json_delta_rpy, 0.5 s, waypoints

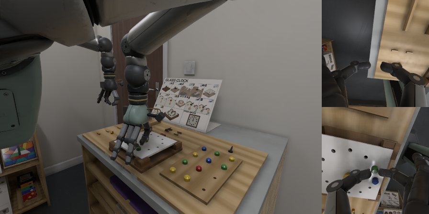R 372 -72 63, -1 0 -100, -96 -29 1, 12, tips 0 -17 129, 23 83 142, 0 13 130, -23 92 138. L 486 325 126, 0 -1 -100, 7 -100 1, 18, tips 0 19 129, 23 -103 129, 0 -17 130, -23 -102 129. Base. Camera 93 -452 303, 69 69 -22, 71 -71 0

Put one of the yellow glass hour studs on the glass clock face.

{"right": {"position": {"x": 19.6, "y": -111.2, "z": -6.4}, "rotation": {"roll": 0.1, "pitch": 0.0, "yaw": 24.7}, "grip": 0.14, "thumb": {"thumb_x": 0.0, "thumb_y": -1.0, "thumb_z": 0.0}, "index": {"index_x": 0.0, "index_y": 20.7, "index_z": -13.9}, "middle": {"middle_x": 0.0, "middle_y": 3.6, "middle_z": -0.2}, "ring": {"ring_x": 0.0, "ring_y": 7.6, "ring_z": -6.0}}, "left": {"position": {"x": -0.3, "y": -1.0, "z": 0.5}, "thumb": {"thumb_x": 0.0, "thumb_y": -0.1, "thumb_z": 0.0}, "index": {"index_x": 0.0, "index_y": -0.1, "index_z": -0.1}, "middle": {"middle_x": 0.0, "middle_y": 0.5, "middle_z": 0.2}, "ring": {"ring_x": 0.0, "ring_y": -0.6, "ring_z": -0.6}}, "base": {"forward": -0.1, "left": 0.1, "turn_left": 0.0}}
